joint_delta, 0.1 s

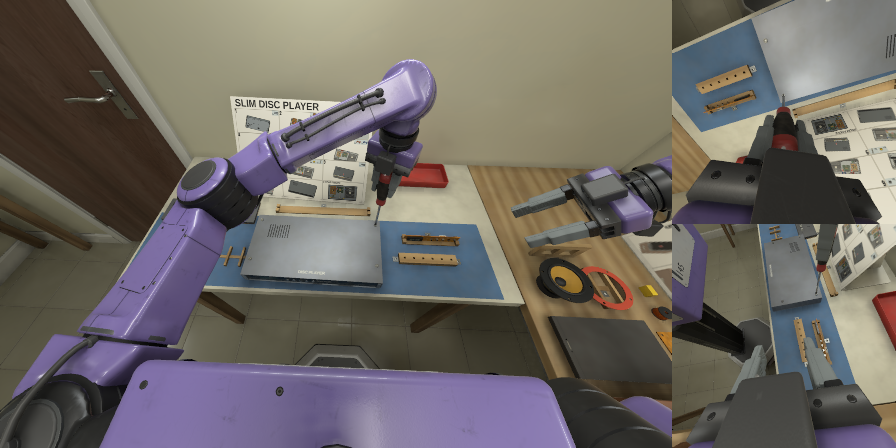R joints 127 101 75 116 -6 -115 -24, 362 -332 258, 2 71 -71, 100 -3 0, 55. L joints 93 -4 107 66 -44 -136 -89, 493 -96 208, 0 0 -100, 49 87 0, 30. Torso joints 665. Base. Head 2 55. Camera 122 2 590, 57 2 -82, 4 -100 0

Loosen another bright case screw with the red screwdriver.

R500499501499501499501500 L532511450506509567738470 T499 B500500500
